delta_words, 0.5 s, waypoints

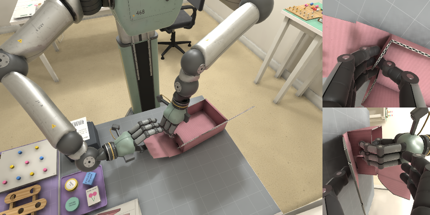R -40 591 359, 86 19 47, 17 -98 9, 92, tips 0 -55 145, 23 54 147, 0 54 147, -23 54 147. L 23 634 407, -21 97 -11, 68 22 70, 0, tips 0 9 144, 23 -2 145, 0 -8 147, -23 -3 145. Base. Camera 686, -2 77 64, 100 2 0

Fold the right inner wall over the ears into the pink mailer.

R right 19 up 16 away 18 tipaway 2 tipright 3 close 1t500502500i500500500m500500500r500500500 L left 1 near 1 tipnear 3 tipleft 6t500494497i500500500m500508497r500500500 B500500500
